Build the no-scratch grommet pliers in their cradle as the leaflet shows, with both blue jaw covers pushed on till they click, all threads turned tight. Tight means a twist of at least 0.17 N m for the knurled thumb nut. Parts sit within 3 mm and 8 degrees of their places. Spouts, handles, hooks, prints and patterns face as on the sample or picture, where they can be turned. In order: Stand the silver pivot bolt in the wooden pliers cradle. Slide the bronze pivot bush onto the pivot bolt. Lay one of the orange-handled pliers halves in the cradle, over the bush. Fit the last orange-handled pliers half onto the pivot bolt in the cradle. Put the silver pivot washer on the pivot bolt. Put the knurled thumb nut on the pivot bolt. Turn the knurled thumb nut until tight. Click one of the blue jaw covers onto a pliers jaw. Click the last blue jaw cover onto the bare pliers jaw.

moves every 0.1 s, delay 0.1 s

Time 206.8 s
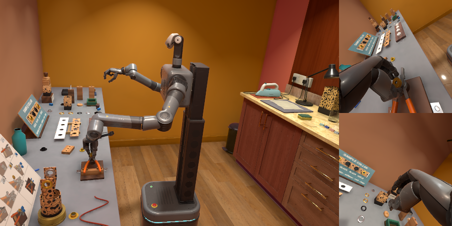C520 R386628762442582500418442501026t516525624i525568624m506568624r487540566e507649789 L409688564500600500556500417034t517479623i526428624m506429624r487460566e504631564

L500500500500499500500t500489500i499511500m500511500
R499500499 L501500499t500497500i500501500m500501500
Lt501487496i500504498m500504497r500500498
Lt503474490i499510496m500511494r500500497
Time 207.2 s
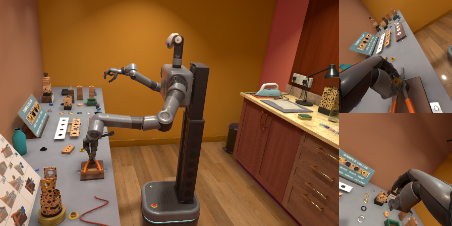C520 R386628761443582500418443501026t516525624i525568624m506568624r487540566e506649789 L409688563500600500557500418022t517472623i525434624m506434624r487460566e505631564

L500500500500503500500t504466485i499517494m500517492
L500500500500518500500r500500497
L499500500500534500500t504467486i499518494m500519492r500500497
L499500500500542499500t503468486
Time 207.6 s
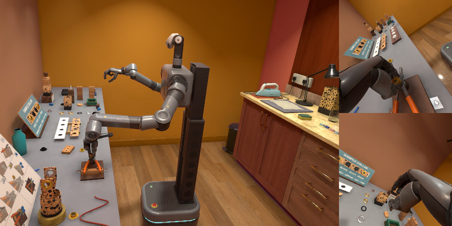C520 R386628761442582500418442501026t516525624i525568624m506568624r487540566e506649789 L409688563499600500534500406017t521469622i525435624m506437623r487460562e496630566

L500500500500540499500m500516493r500500497
L502499500500526500500t497467485
Lt495468485m500512494r500499497
Lt496469486m500509495
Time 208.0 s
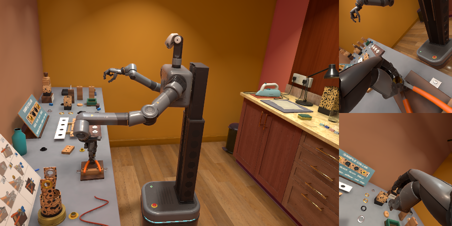C520 R386628761443582500418443501026t516525624i525568624m506568624r487540566e506649789 L408688563499600500496500400016t522469623i525434624m506441623r487460559e484626571

Lt496470487m500509496
Lt498477492i499514496m500507497r500499499
Lt499492498i500505499m500503499r500500501
Lt501500500i500499500m500500499
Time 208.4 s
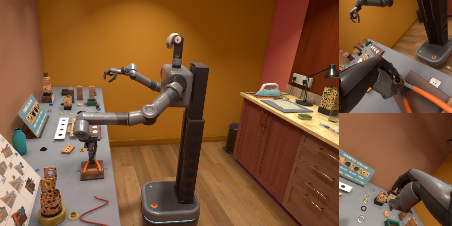C520 R386628761443582500418443501026t516525624i525568624m506568624r487540566e506649789 L408688563499600500496500400017t521470623i525433625m506440623r487458558e484626571

Lt501501500i500499500m500499500r500501501
Lt500501500i500498500m500498500
Lt500502500i500498500m500498500
Lt499506500i501495500m500493500r500500501
